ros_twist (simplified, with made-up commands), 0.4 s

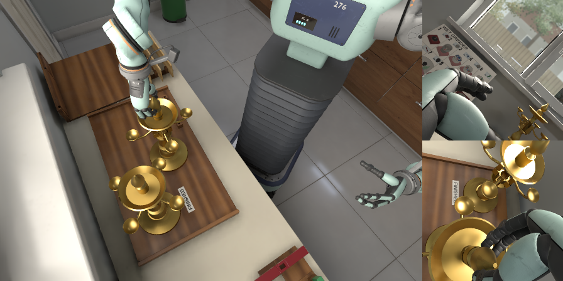R 545 -255 315, -45 -12 -88, 86 22 -47, 23, tips 11 21 104, 21 57 105, 6 57 104. L 415 290 249, 17 -98 9, -98 -18 -9, 81, tips 13 10 103, 18 -89 104, 3 -89 105. Camera 807 71 829, -43 -24 -87, -53 85 2

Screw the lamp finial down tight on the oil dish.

right_twist: {linear: {x: -0.002, y: -0.006, z: 0.000}, angular: {x: 0.01, y: 0.01, z: -2.03}}
right_gripper: {position: 0.008}
right_thumb: {thumb_x: 0.000, thumb_y: 0.000, thumb_z: 0.000}
right_index: {index_x: 0.000, index_y: 0.000, index_z: 0.000}
right_middle: {middle_x: 0.000, middle_y: 0.000, middle_z: 0.000}
left_twist: {linear: {x: -0.001, y: 0.000, z: 0.000}, angular: {x: 0.00, y: 0.00, z: 0.00}}
left_gripper: {position: 0.081}
left_thumb: {thumb_x: 0.000, thumb_y: 0.000, thumb_z: 0.000}
left_index: {index_x: 0.000, index_y: 0.000, index_z: 0.000}
left_middle: {middle_x: 0.000, middle_y: 0.000, middle_z: 0.000}
